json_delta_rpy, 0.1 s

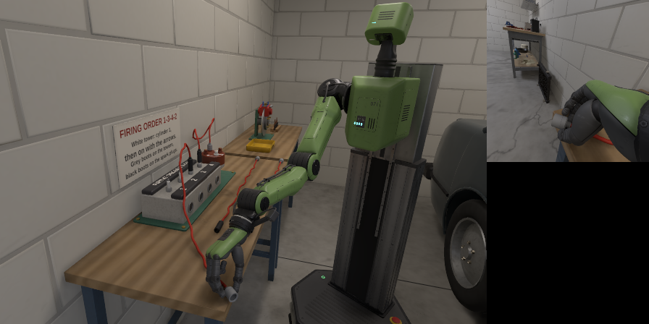R 750 23 18, 22 40 -89, 97 -17 16, 21, tips 15 26 125, 24 67 125, 7 59 126, -10 40 66. Base. Camera 1111 447 516, -65 -69 -32, -74 68 3

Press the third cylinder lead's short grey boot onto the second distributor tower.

{"arm": {"grip": 0.00, "thumb": {"thumb_x": 1.0, "thumb_y": 9.9, "thumb_z": -3.9}, "index": {"index_x": 0.0, "index_y": -5.0, "index_z": -1.0}, "middle": {"middle_x": 0.0, "middle_y": -4.5, "middle_z": -1.6}, "ring": {"ring_x": 0.0, "ring_y": -1.0, "ring_z": -2.0}}}
